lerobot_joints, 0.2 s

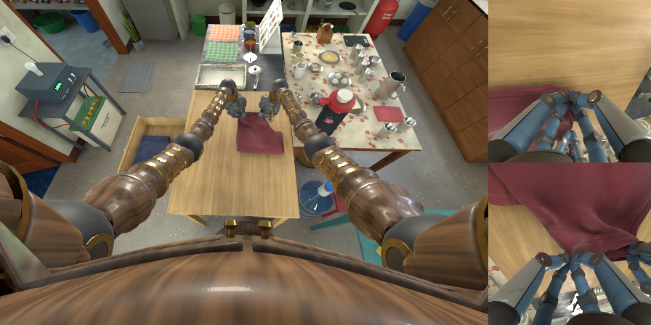R joints 5 44 -33 45 28 -68 -29, 884 -97 179, 24 17 -96, 67 68 29, 0, tips 0 -11 179, 15 3 180, 2 8 183, -9 -1 181. L joints -2 42 -21 45 20 -69 -119, 878 59 179, 24 -17 -96, 70 72 5, 7, tips 0 11 179, 9 1 181, -1 -16 179, -13 -1 180. Torso joints 538. Base. Camera 102 2 1076, 43 2 -90, 4 -100 0
{"right_j1.pos": 5.4, "right_j2.pos": 44.1, "right_j3.pos": -33.1, "right_j4.pos": 44.6, "right_j5.pos": 28.0, "right_j6.pos": -67.6, "right_j7.pos": -29.4, "right_grip.pos": 0, "right_thumb_x.pos": 0.0, "right_thumb_y.pos": -11.1, "right_thumb_z.pos": 179.2, "right_index_x.pos": 14.6, "right_index_y.pos": 2.7, "right_index_z.pos": 179.6, "right_middle_x.pos": 2.2, "right_middle_y.pos": 8.4, "right_middle_z.pos": 183.0, "right_ring_x.pos": -9.5, "right_ring_y.pos": -0.7, "right_ring_z.pos": 180.9, "left_j1.pos": -2.1, "left_j2.pos": 42.5, "left_j3.pos": -20.7, "left_j4.pos": 44.6, "left_j5.pos": 19.5, "left_j6.pos": -68.9, "left_j7.pos": -119.4, "left_grip.pos": 3, "left_thumb_x.pos": 0.0, "left_thumb_y.pos": 10.7, "left_thumb_z.pos": 179.3, "left_index_x.pos": 8.7, "left_index_y.pos": 0.6, "left_index_z.pos": 180.7, "left_middle_x.pos": -1.3, "left_middle_y.pos": -15.5, "left_middle_z.pos": 179.1, "left_ring_x.pos": -13.2, "left_ring_y.pos": -1.1, "left_ring_z.pos": 179.7, "t1.pos": 537.5, "forward.pos": 0.0, "left.pos": 0.0, "turn_left.pos": 0.0}

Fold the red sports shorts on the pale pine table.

{"right_j1.pos": 5.6, "right_j2.pos": 44.0, "right_j3.pos": -33.1, "right_j4.pos": 44.8, "right_j5.pos": 27.9, "right_j6.pos": -67.8, "right_j7.pos": -29.5, "right_grip.pos": 0, "right_thumb_x.pos": 0.0, "right_thumb_y.pos": 10.9, "right_thumb_z.pos": 165.2, "right_index_x.pos": -17.0, "right_index_y.pos": -0.5, "right_index_z.pos": 158.6, "right_middle_x.pos": 0.5, "right_middle_y.pos": -29.0, "right_middle_z.pos": 157.8, "right_ring_x.pos": 24.6, "right_ring_y.pos": -0.4, "right_ring_z.pos": 155.5, "left_j1.pos": -2.2, "left_j2.pos": 42.5, "left_j3.pos": -20.7, "left_j4.pos": 44.6, "left_j5.pos": 19.5, "left_j6.pos": -68.8, "left_j7.pos": -119.3, "left_grip.pos": 0, "left_thumb_x.pos": 0.0, "left_thumb_y.pos": -10.8, "left_thumb_z.pos": 165.2, "left_index_x.pos": -24.2, "left_index_y.pos": 0.3, "left_index_z.pos": 155.7, "left_middle_x.pos": -0.3, "left_middle_y.pos": 14.5, "left_middle_z.pos": 159.1, "left_ring_x.pos": 18.2, "left_ring_y.pos": 0.3, "left_ring_z.pos": 157.4, "t1.pos": 537.5, "forward.pos": 0.0, "left.pos": 0.0, "turn_left.pos": 0.0}
